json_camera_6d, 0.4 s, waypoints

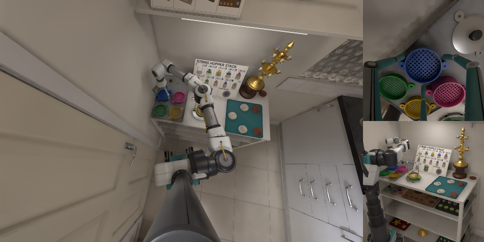R -160 -249 1107, 0 33 94, 99 -16 5, 119, tips 0 -66 199, 57 33 199, -57 33 200. Base. Camera 1016, 0 -33 -94
{"arm": {"position": [-0.160, -0.249, 1.107], "rotation": [-0.170, -0.930, 0.326, 0.985, -0.162, 0.054], "gripper": 0.119, "thumb": [0.000, -0.066, 0.199], "index": [0.057, 0.033, 0.199], "middle": [-0.057, 0.033, 0.200]}, "base": [0.000, 0.000, 0.000]}

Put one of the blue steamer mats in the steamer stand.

{"arm": {"position": [-0.160, -0.245, 1.116], "rotation": [-0.170, -0.930, 0.326, 0.985, -0.162, 0.054], "gripper": 0.120, "thumb": [0.000, -0.066, 0.199], "index": [0.058, 0.033, 0.199], "middle": [-0.057, 0.033, 0.200]}, "base": [0.000, 0.000, 0.000]}
